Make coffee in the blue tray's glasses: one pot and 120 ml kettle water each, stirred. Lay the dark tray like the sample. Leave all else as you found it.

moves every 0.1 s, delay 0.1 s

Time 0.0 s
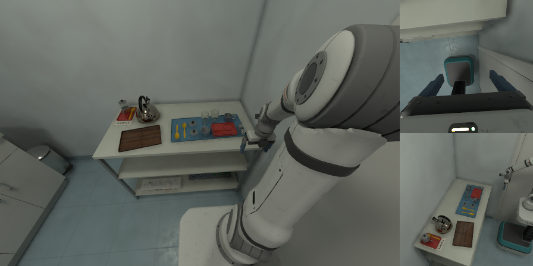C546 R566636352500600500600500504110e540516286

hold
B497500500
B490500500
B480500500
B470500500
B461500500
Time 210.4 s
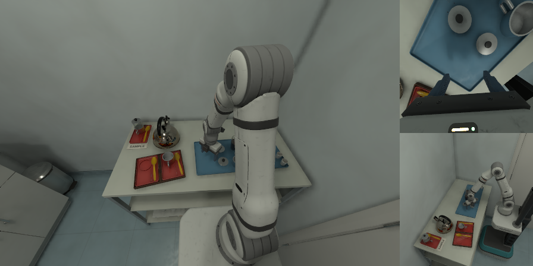C546 R515663364499600500574500433080e525526314

R555501497500503499500
R555502498500503500500
R553502498500503500500
R548502498500503499500
R540501498
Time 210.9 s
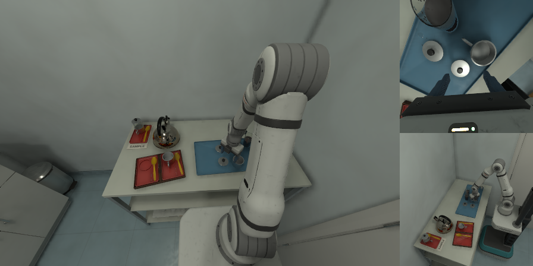C546 R541664363499600500570501429080e538525314

R528501499500501499500
R518500500
R509500500
hold
hold
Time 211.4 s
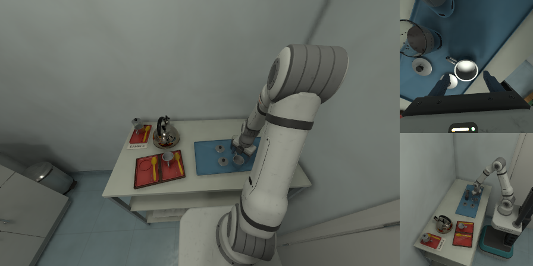C546 R557665362500600500569500427080e545526314

hold
hold
R500502500500498500500
R500505501500496500500
R500509501500492500500
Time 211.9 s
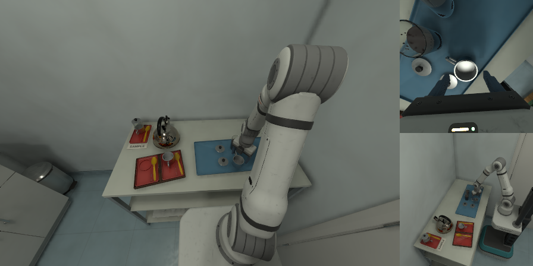C546 R557665362500600500569500428080e545526314

R500513501500490500500
R500518501500491500500
R500521501500494500500
R500518501
R500512500
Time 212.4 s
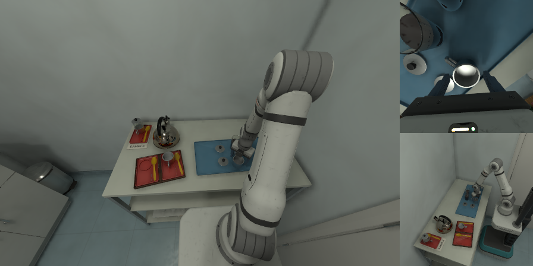C546 R557673362500600500578500438080e547530321

R500505499
hold
R500500500
R500500500500500500479
hold
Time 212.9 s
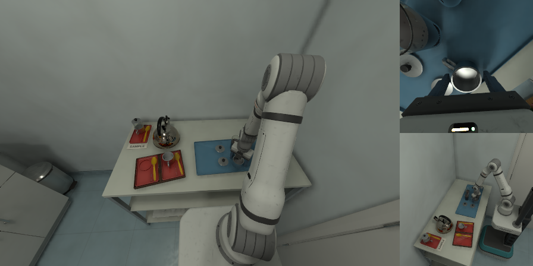C546 R557676362500600500579500438080e547532324

hold
hold
hold
hold
hold
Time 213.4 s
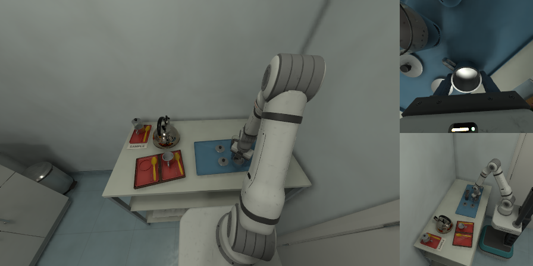C546 R557676362500600500579500438065e547532324

R500500500500500500492
hold
hold
R500490500
R499480500
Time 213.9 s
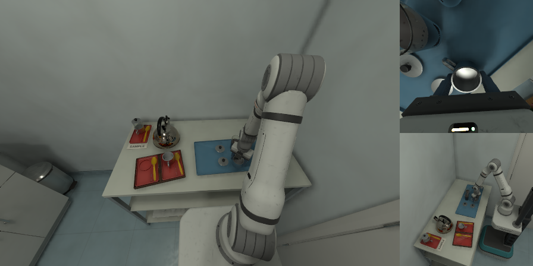C546 R557676362500600500579500438065e547532324

R495465499500497500500
R490457499500493500500
R481461499500488500500
R474473499500483500500
R469486499500480500500
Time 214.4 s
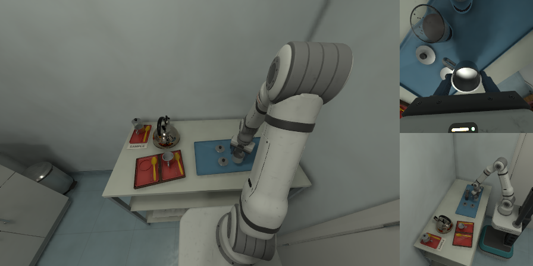C546 R553660362500600500584500446065e542524310

R469494500500480500500
R469499499500480501500
R469500499500480501500
R469500499500480500500
R469500498500480500500
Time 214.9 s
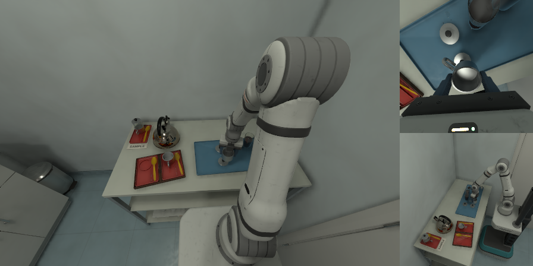C546 R537656362500600500598500479065e535522306

R469500499500480500500
R469500499500480501500
R469499499500480501500
R469499499500480500500
R469499499500480500500
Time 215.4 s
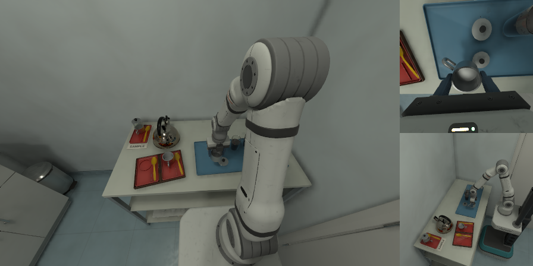C546 R520656361500600500599500515065e528522306

R469500499500480500500
R470500499500480501500
R469500499499480501500
R469500499499480500500
R469499499500480500500
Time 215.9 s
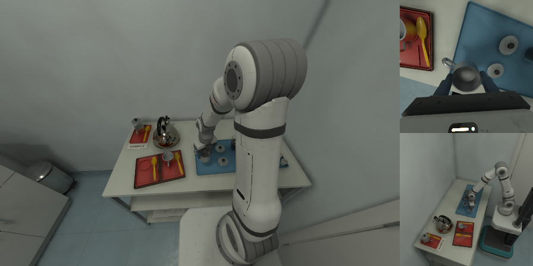C546 R504656361500600500587500550065e522523307

R469499499500480501500
R469499499500480501500
R469500499500480500500
R469500499500480500500
R469499499500480501500
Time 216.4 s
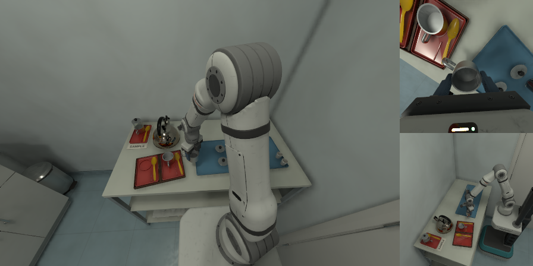C546 R490656361500600500566500575065e514524308

R469499499500480501500
R469499499500480500500
R469500499500481500500
R469500499500481500500
R469499499500480501500
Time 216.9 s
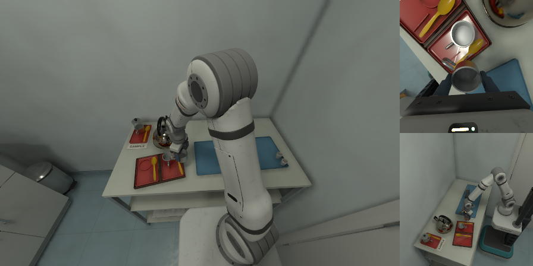C546 R472656360501600500532500595065e507527309

R469499499500480501500
R470500499500480500500
R469500500500480500500
R469499499500480500500
R469499499500480501500
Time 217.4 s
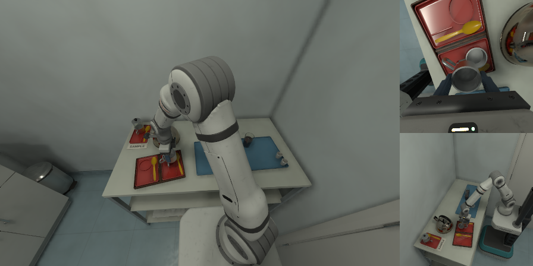C546 R456656360501600500496500600065e498531310

R469499499500480501500
R469500499500480500500
R469500499500480500500
R469499499500480501500
R469499499500480501500
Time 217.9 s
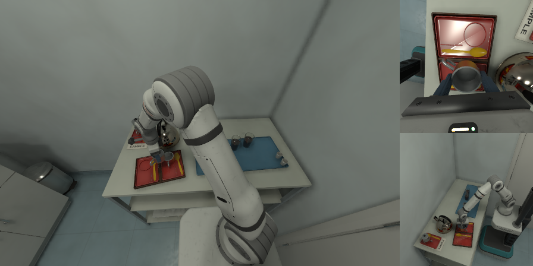C546 R439656359501600500461500592065e490535311

R469499499500480500500
R469501499500480500500
R469506499500480501500
R470513499500481501500
R475524500500485500500
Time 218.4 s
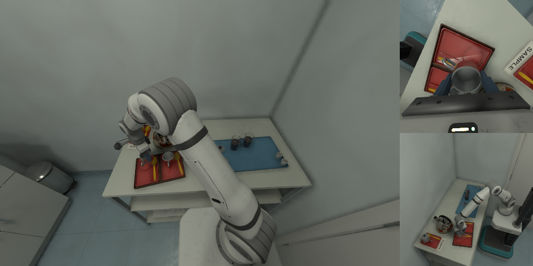C546 R425656359500600500433501574065e481541312

R482532500501489500500
R491529500
R497518499500498501500
R500507500
R501502500
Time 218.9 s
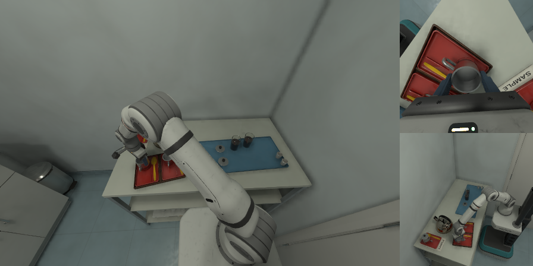C546 R415670359500600500419500559065e473550315

hold
hold
hold
R500500500500498500500
R501502500500495500500
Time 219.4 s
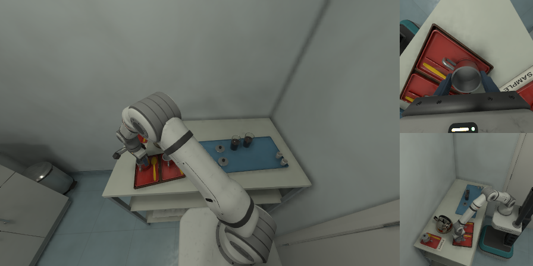C546 R415670359500600500419500559065e472551315

R501503500500493500500
R502503501500492500500
R501503501500492500500
R501503500500495500500
R500504500500498500500
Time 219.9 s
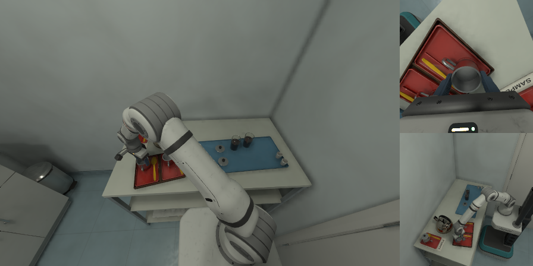C546 R416672359500600500413500549065e472551316

R500505500
R500505500
R500505500
R501504499
hold
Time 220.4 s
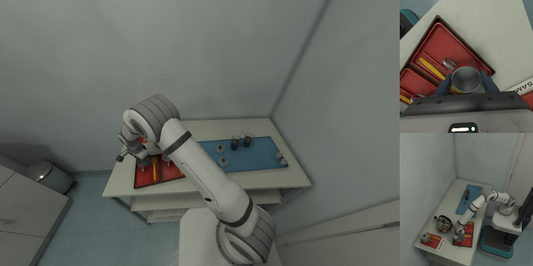C546 R416675359500600500412500548065e471553317

R500500500
hold
hold
hold
R500500500500500500510
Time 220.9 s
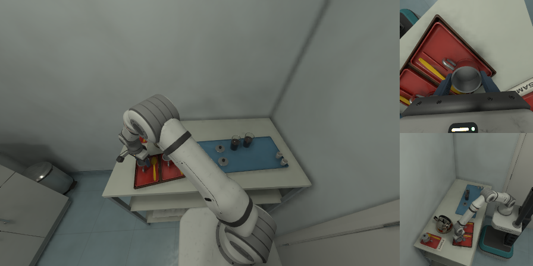C546 R416675359500600500412500548065e471553317

hold
hold
hold
hold
hold
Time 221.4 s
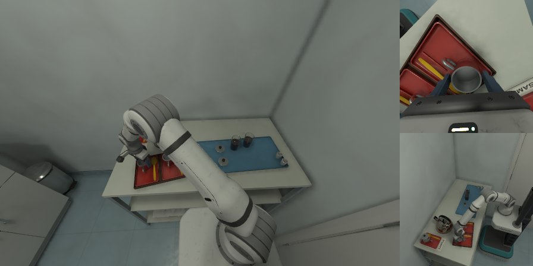C546 R416675359500600500412500548075e471553317

hold
hold
R500491500
R502481500
R510470502
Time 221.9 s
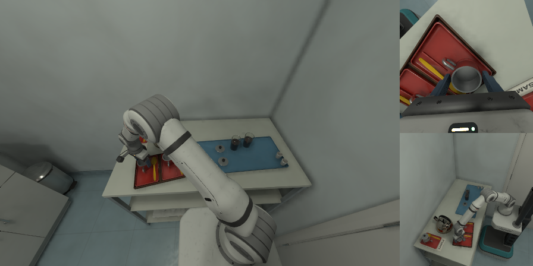C546 R416674359500600500412500548075e471552316

R521467505500500500497
R536473509500501500500
R548483511
R554492513500502499500
R555496514
